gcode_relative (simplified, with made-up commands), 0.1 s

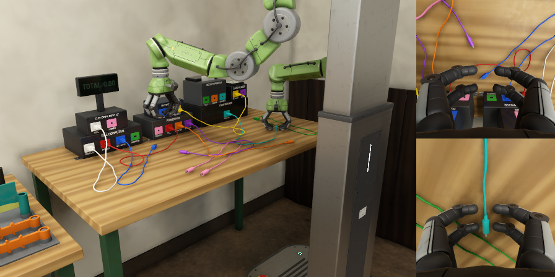R 328 -154 2, 0 0 -100, 79 62 0, 22, tips 19 -19 130, 18 19 130, -18 20 130, -18 -19 130. L 425 385 145, 0 0 -100, -1 100 0, 27, tips 18 21 131, 18 -21 131, -18 -21 131, -18 21 131. Base. Camera -666 1097 477, 72 -62 -31, -65 -76 -2

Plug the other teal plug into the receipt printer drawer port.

T1 G91 G1 X0.0 Y0.3 Z-1.6 A0.1 B-0.1 C0.1 S0.0
T2 G91 G1 X0.0 Y0.0 Z0.0 A0.0 B0.0 C0.0 S26.6
